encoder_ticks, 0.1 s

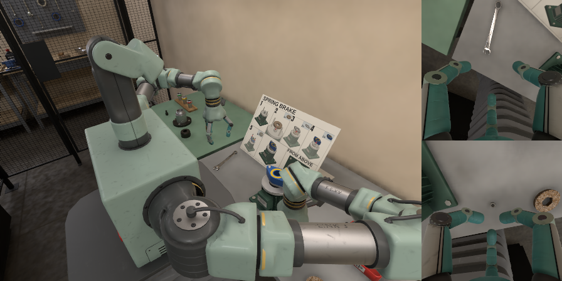R joints 88 39 -110 130 -132 89 22, 358 -154 74, 0 0 -100, -70 -71 -1, 29, tips 0 -23 133, 20 11 133, -20 11 133. L joints 97 65 -94 127 -122 110 0, 382 303 199, 0 0 -100, 89 -45 0, 81, tips 0 49 147, 42 -24 147, -42 -24 147. Torso joints 449. Base. Camera -18 -445 758, 36 74 -57, 86 -50 -10
3047,2488,796,3530,544,3061,2304,29,0,-23,133,20,11,133,-20,11,133,3153,2786,980,3496,664,3295,2048,81,0,49,147,42,-24,147,-42,-24,147,449,0,0,2048

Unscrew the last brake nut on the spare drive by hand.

3074,2496,902,3547,597,3168,2579,30,0,-23,133,20,11,133,-20,11,133,3151,2786,980,3496,663,3294,2049,81,0,49,147,42,-24,147,-42,-24,147,450,0,0,2048
